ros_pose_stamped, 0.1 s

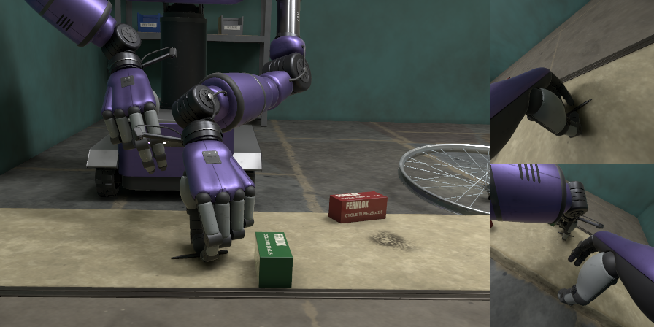R 638 -22 215, -5 24 -97, 100 9 -3, 95, tips 27 21 218, 41 142 219, 11 142 219, -17 70 116, -37 68 105. L 958 117 72, 5 1 -100, -94 -33 -6, 10, tips 29 -56 195, 31 -108 198, 10 -76 130, -17 -70 116, -37 -68 105. Camera 1966 148 488, -98 5 -21, 4 100 3
right_pose: {position: {x: 0.6376, y: -0.0222, z: 0.2151}, orientation: {x: -0.670, y: -0.732, z: -0.073, w: 0.100}}
right_gripper: {position: 0.0949}
right_thumb: {thumb_x: 0.0266, thumb_y: 0.0210, thumb_z: 0.2178}
right_index: {index_x: 0.0412, index_y: 0.1422, index_z: 0.2194}
right_middle: {middle_x: 0.0106, middle_y: 0.1421, middle_z: 0.2193}
right_ring: {ring_x: -0.0170, ring_y: 0.0704, ring_z: 0.1157}
right_little: {little_x: -0.0370, little_y: 0.0682, little_z: 0.1046}
left_pose: {position: {x: 0.9584, y: 0.1173, z: 0.0722}, orientation: {x: -0.816, y: 0.578, z: -0.018, w: 0.022}}
left_gripper: {position: 0.0100}
left_thumb: {thumb_x: 0.0287, thumb_y: -0.0561, thumb_z: 0.1950}
left_index: {index_x: 0.0310, index_y: -0.1084, index_z: 0.1977}
left_middle: {middle_x: 0.0102, middle_y: -0.0761, middle_z: 0.1300}
left_ring: {ring_x: -0.0171, ring_y: -0.0705, ring_z: 0.1157}
left_little: {little_x: -0.0369, little_y: -0.0685, little_z: 0.1047}

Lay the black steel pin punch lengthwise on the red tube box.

right_pose: {position: {x: 0.6381, y: -0.0224, z: 0.2153}, orientation: {x: -0.670, y: -0.732, z: -0.073, w: 0.100}}
right_gripper: {position: 0.0947}
right_thumb: {thumb_x: 0.0266, thumb_y: 0.0213, thumb_z: 0.2178}
right_index: {index_x: 0.0412, index_y: 0.1419, index_z: 0.2194}
right_middle: {middle_x: 0.0106, middle_y: 0.1422, middle_z: 0.2193}
right_ring: {ring_x: -0.0171, ring_y: 0.0705, ring_z: 0.1158}
right_little: {little_x: -0.0365, little_y: 0.0682, little_z: 0.1047}
left_pose: {position: {x: 0.9575, y: 0.1185, z: 0.0678}, orientation: {x: -0.816, y: 0.577, z: -0.018, w: 0.024}}
left_gripper: {position: 0.0061}
left_thumb: {thumb_x: 0.0295, thumb_y: -0.0611, thumb_z: 0.1960}
left_index: {index_x: 0.0306, index_y: -0.1043, index_z: 0.1986}
left_middle: {middle_x: 0.0098, middle_y: -0.0757, middle_z: 0.1301}
left_little: {little_x: -0.0364, little_y: -0.0685, little_z: 0.1048}
